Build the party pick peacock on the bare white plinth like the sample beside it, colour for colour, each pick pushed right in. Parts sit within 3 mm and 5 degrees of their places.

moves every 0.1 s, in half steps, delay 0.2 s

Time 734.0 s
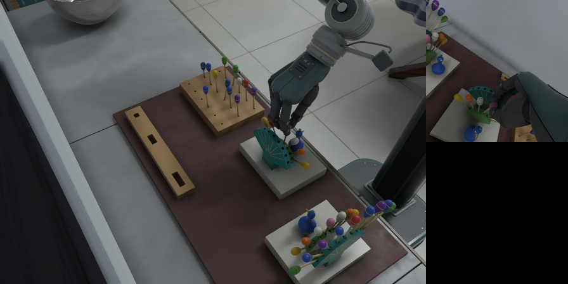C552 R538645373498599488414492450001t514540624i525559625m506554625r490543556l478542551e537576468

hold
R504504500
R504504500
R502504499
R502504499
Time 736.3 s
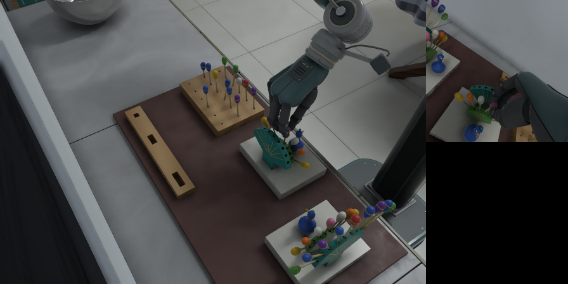C552 R538647373498599488414492449001t515540624i524559625m506553625r490543556l478542551e537577467

R504504500t500501500i500499500m500499500
Rt500499500i500501500m500501500
Rt500498500i500501500m499502500
R502500499t500498499i500502499m500503500
Rt500497499i500502499m500504500
R502494496t500496500i500504499m500505500
R504488495t500497500i500503500
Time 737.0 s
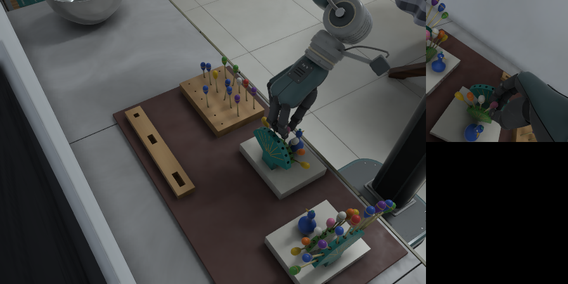C552 R538648373498599489414493449006t514538624i525561626m506555624r490543556l478542551e537577467

R504478495t501497501i499500501m500504501r500498504l501498503
R502468503i499497501r500499503l500499503
R492470530501500502500t501498501i499497500r500498507l500499504
R481480559r500500504l500499502e515494570
R470494581504500502500t500499500r500499503l501498504e520502588
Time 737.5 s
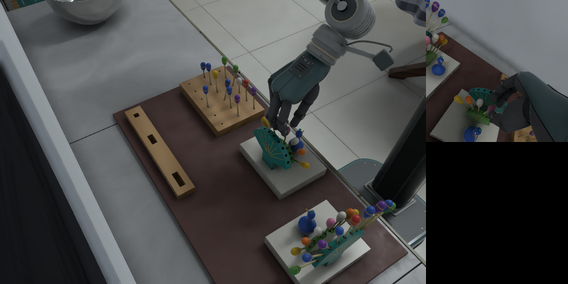C552 R538643373498599489414492449014t515533624i524564626m506561625r490542558l478541553e538575468

R468504590507500505500r500500502e523514593
R467510591507500505500r500500502l501499503e529522594
R465512592507500505500r500500502e535528593
R465510592505500504500r500500502l500500502e543532595
R467510591505500504500e548534592
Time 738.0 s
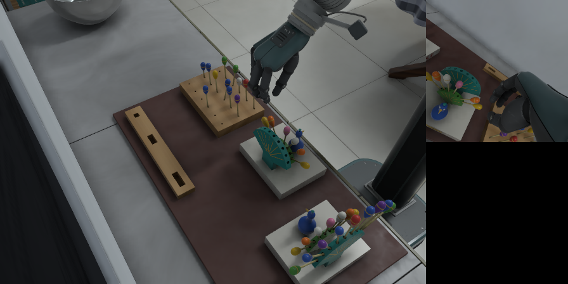C552 R529642394495600492414492449015t515532624i524562625m506561625r490541564l479539558e543577490

R467512591507500505500r500499501e551536586
R467514588507500505500e552538571
R473518570
R483518551
R493510525501500502500
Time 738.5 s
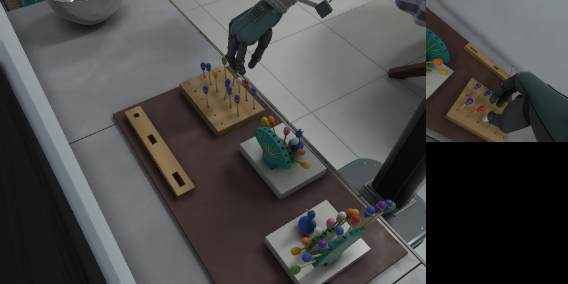C552 R519646418491600497415491448015t515532624i524562625m506561625r490540566l479539560e555586514

R500502507
hold
hold
hold
hold
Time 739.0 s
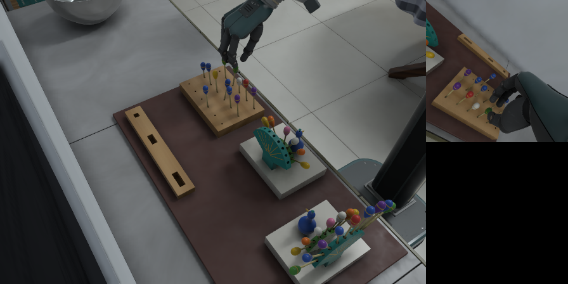C552 R516648425490599497415490448015t515532624i524562625m506561625r490540566l479539560e560590519

hold
R503498498
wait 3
R502508503496500498500
R501516506492500498500
R501520506
R501520502497500499500t500503500i500498500m501497500
R501518497t500505500i500495500m501495500
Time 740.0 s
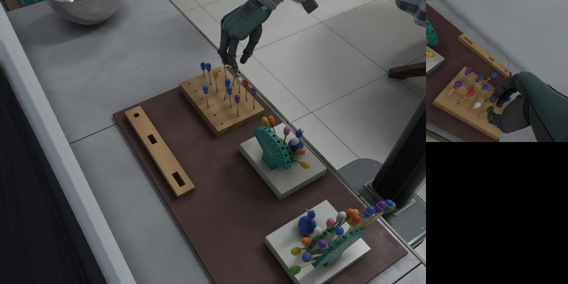C552 R516651426492599494415490449015t515532624i524562625m506561625r490540566l479539560e561591521

R502512499
R503506501t500505500i500495500m500495500
R503502501t500499500i500495500m499500500
Rt500499500i500496500
Rt500508498i499498499m500496498l500500499
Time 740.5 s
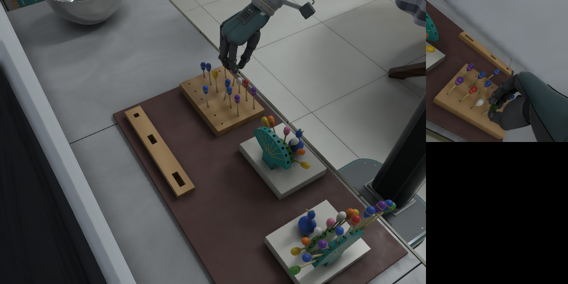C552 R516654426492599493415490449006t515535625i524557626m507557626r490540566l479539560e561592521

Rt501515495i499497498m500493497r500500497l501500497
R503496498t501512496i499499499m500495498
R503490498t501511496i499496498m499494497r500500497
R503482498t501511496m499493497r500500497l501501497
R506472499i499495498m500493497
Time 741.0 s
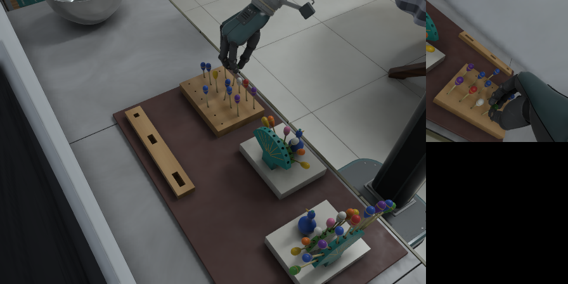C552 R516654426492599493415490449004t515537624i524556625m506557625r490540563l479539557e561592521

R507460496r500500497
R509436488503500501500r500500497l500500498
R515412478506500503500
R523406455512498505500r500501497l500500498
R530414435517498506500t500512496l500501498
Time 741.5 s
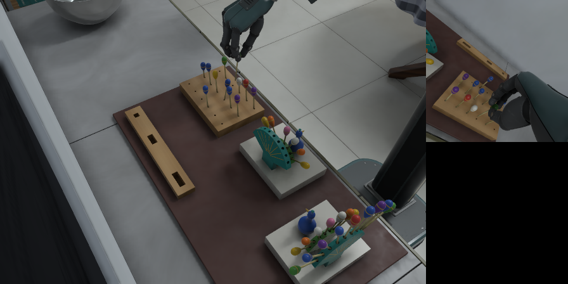C552 R517642425492599494415490449004t516537624i524555625m506557625r490540559l479540554e561591521

R535430416523496508500t500513495i499495498m499492496
R538446405527496510500t500511497i499496499m499493497r500501499
R539456399525496511500t500511496l500501499e452418368
R540460397525494511500t500510497r499501499e469420361
R542468396525494511500r499501499e482432356
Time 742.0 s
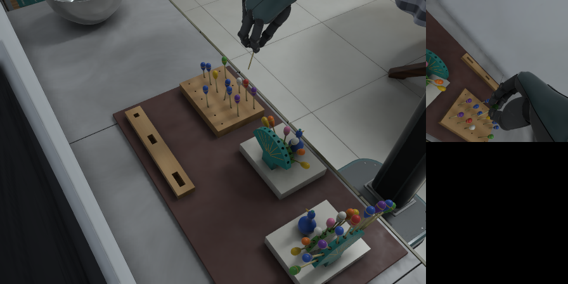C552 R525623406484598513417494444003t516538624i524555625m506557625r490541557l479541551e548573499

R541480394524496509500r499502499e493448350
R541498394524496509500e502462347
R541514394525494511500e511478346
R540532397525494511500e519498348
R539544399525494511500e527514353
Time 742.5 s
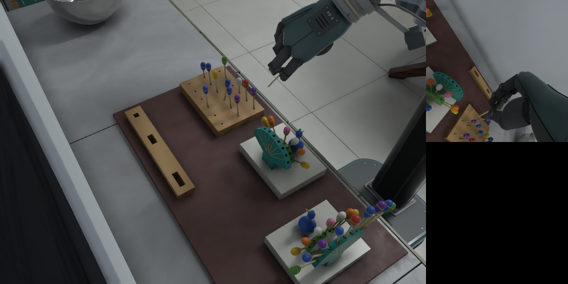C552 R534618379473590534420499440003t516537624i524555625m506557625r490543556l478541551e545556459

R539550404525496511500e534526358
R537552407524496509500e541534371
R531544425521496509500
R524536445518496508500t500511496i499495498m500493497e529544421
R518530455517496509500i499496498e522552437
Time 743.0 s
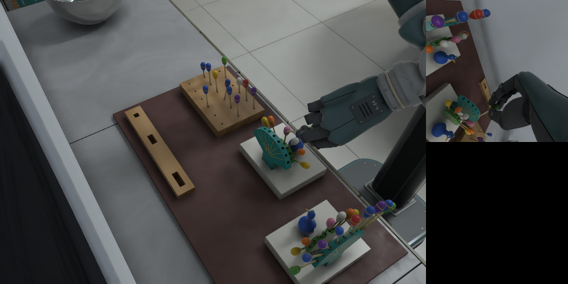C552 R543629353464577553423507437003t516537624i524555625m506557625r490543556l478541551e554559419

R516532459516496507500e520560442
R511538466510496506500e510564457
R507542475504498502500e501560474
R503528489e499536487
Re500512496
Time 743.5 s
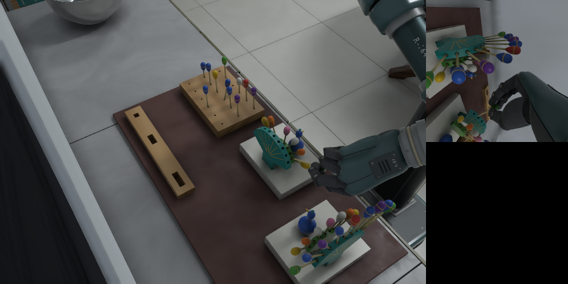C552 R547639342457566562424510436003t516538624i524555625m506557625r490543556l478541551e561573402

hold
hold
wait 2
R501500502t499510497
R499500503
hold
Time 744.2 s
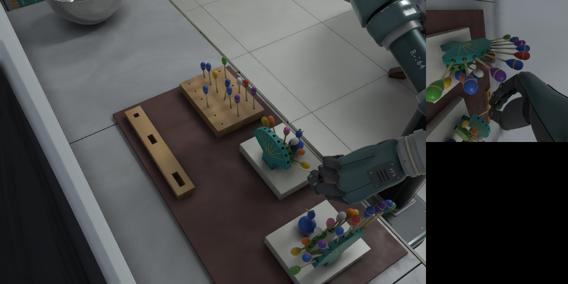C552 R547641341457566561424510436003t516538624i524555625m506557625r490543556l478541551e560578401

hold
hold
R504500500504498502500
R504500500507498505500e504516491
R500502504
R496506509501500502500e488520507
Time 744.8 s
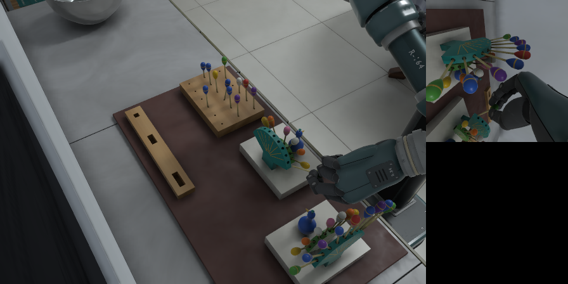C552 R547641341456566562424510435004t515537624i524555625m506557625r490543556l478541551e561578401

R494504510e486522508
R499504505e490522506
R500502504e494518501
R500502504e493516504
R498500508e491514508
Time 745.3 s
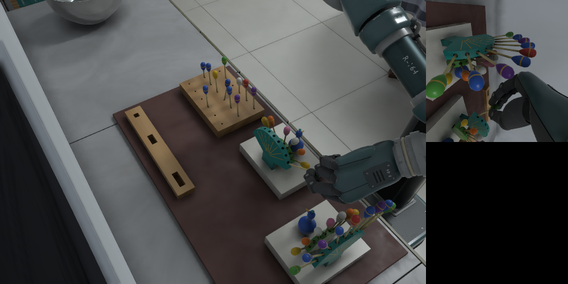C552 R546642342455563563424510435004t515537624i524555625m506557625r490543556l478541551e558583401

R496498509e489518509
R496498509e491514508
R496496509499502498500e490512510
R498498508e490516510
R498498508e490518510
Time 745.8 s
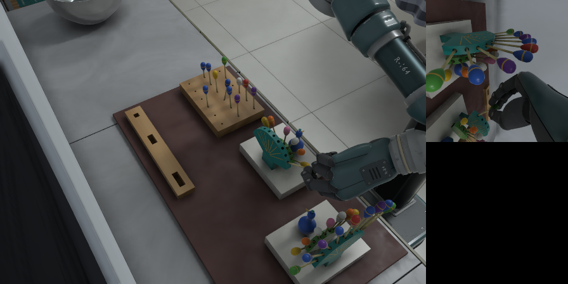C552 R545642344455563563424510435004t515537624i524555625m506557625r490543556l478541551e556587404

R498496508e492514509
R498498508498500501500e492512509
Re494516506
R501500502500500500500
hold
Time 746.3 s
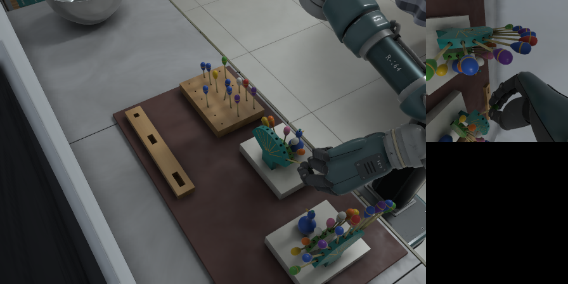C552 R544642346456564563424510436004t515537624i524555625m506557625r490543556l478541551e553590406

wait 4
Ri499497499m500492496
hold
hold
R503502505497500499500
R500506509
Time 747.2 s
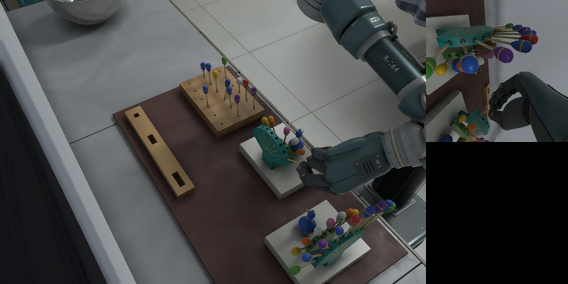C552 R543642346456564563424510436004t515537624i523555625m506557625r490543556l478541551e553591406

R498506508t500512496
R499506505503500501500
R500504504
hold
Rt500513496i499496499m499491496
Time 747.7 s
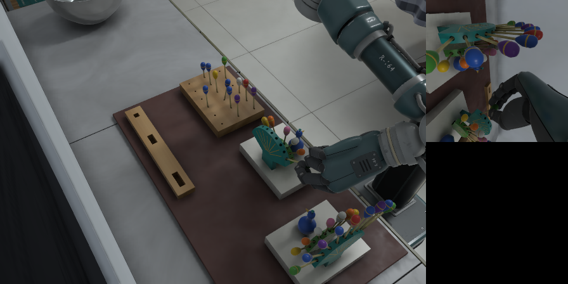C552 R543643348456564562424510435004t515537624i523555625m506557625r490543556l478541551e552592408

R499502503t500515494i499495498m499490495
hold
R500502504t500515494
hold
hold
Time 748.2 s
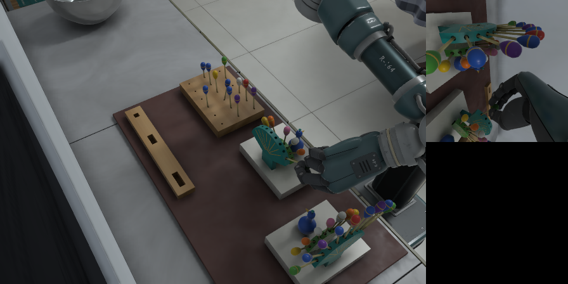C552 R543643348456564562424511435003t515538624i523555625m505556625r490543556l478541551e552592408

hold
R499502503
Rt500511497i499496499m500492497
R500502500t500504499i500499500m500497499
R500500500t500499500i500501500m500501500
R501500502t500499500i500501500m500501500
Rt500498500i500502500m500502500
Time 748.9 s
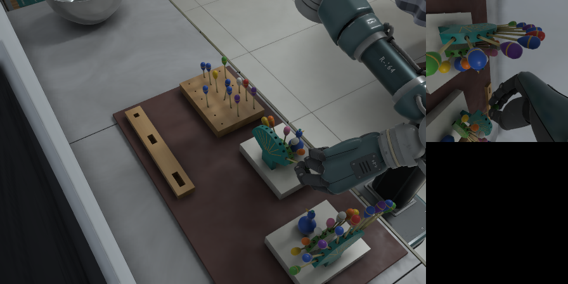C552 R543644347456564562424511435004t515537624i524555625m505557625r490543556l478541551e552592407

Rt500498500i500503500m500502500
R502498499t500495500i500505500m500505500r500499501l500499501
R502494496i500505500r500499502
R503490494t500496500i500505500m501504500r500498506l500499504
R509484488r500499504l501499504
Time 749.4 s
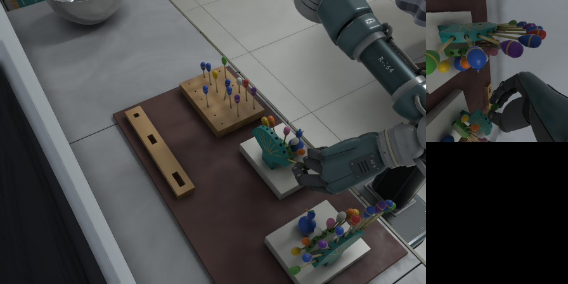C552 R542644347456564563424511436013t515533624i524560625m505561625r490542556l478541551e552593408

R513480483r501498504l501499506
R508472493498502501500r500499505
R496470509496504500500t500501500i500499500m500499500r500499505l500499504
R484476525487510498500t500504499m500498499l500500502e480482530
R479486535482516497500t500501500m500499500e477476536
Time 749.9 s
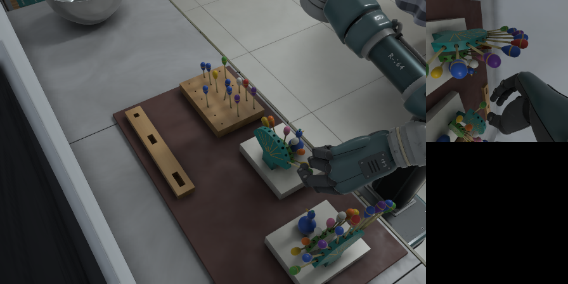C552 R544638345456565562424510436019t515530624i524564625m506564625r490540563l479539558e554591405

R476492539479520496500t500504499m500498499e477470541
R474492540479520496500t501509498i499497499m500496499r500501498l501500498e477468545
R465490555477522497500t500499501i500500501m500500501r500501500l501500500e473460562
R453490571475524496500t500502500i500499500m500499500e471450579
R450490582474526494500t499494502i501501501m500502501r500500501e473452589
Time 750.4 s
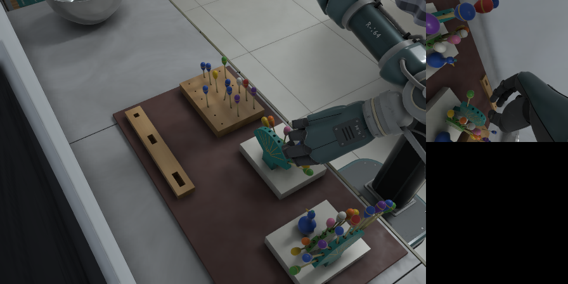C552 R537636354468577556415503448009t516537623i523561624m506560624r490540565l479539558e548584415

R454492584474524494500l500500501e476464595
R459498586475524496500i500501500e476486599
R466502586475524496500t500498500e478504602
R472506588475526496500e482514605
R477508589475526496500e488518608
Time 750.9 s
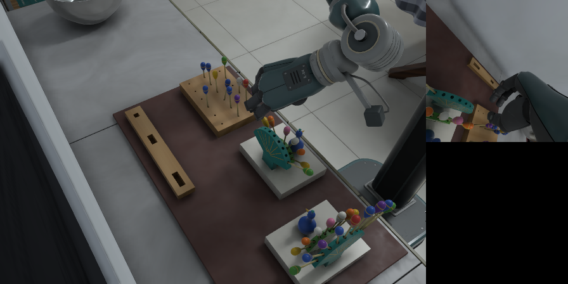C552 R525635376484590541405497470015t515532625i524562625m506562625r490540566l479539560e540573440

R484512592476524495500e496520610
R489514589476524495500
R493514573479520496500
R495512556482516497500
R496510546485514497500
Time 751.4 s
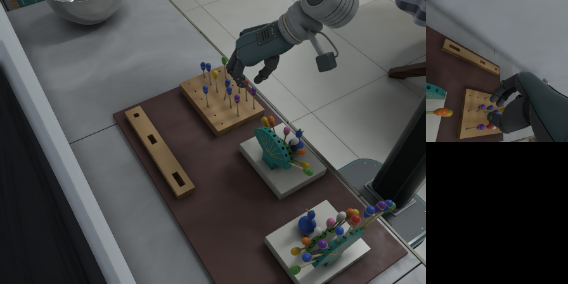C552 R520638400496598521400497493016t515531625i524562625m506562625r490540566l479539560e537578470

R497514548486516496500
R495528563482518497500
R492544574477520497500
R495554560485516497500
R499552531493508500500
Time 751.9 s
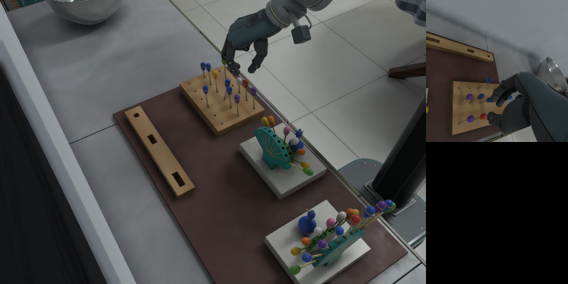C552 R518644414501600504400501509016t515531625i524562625m506562625r490540566l479539560e541585489

R501532506
R502510499
hold
hold
R504506502500502500500
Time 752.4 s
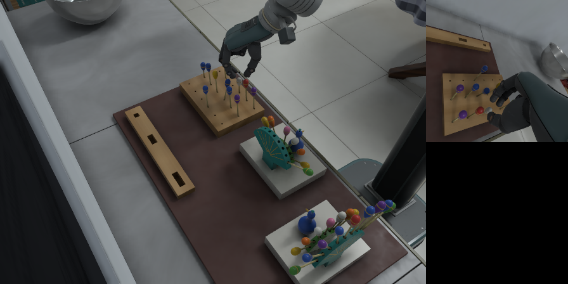C552 R517653420502600499401502515016t515531625i524562625m506562625r490540566l479539560e544591499

R504516502499502498500
R505522501
R504520500t500504500i500498500m500497500
R503516498t500506500i500496500m500495500
R503510498
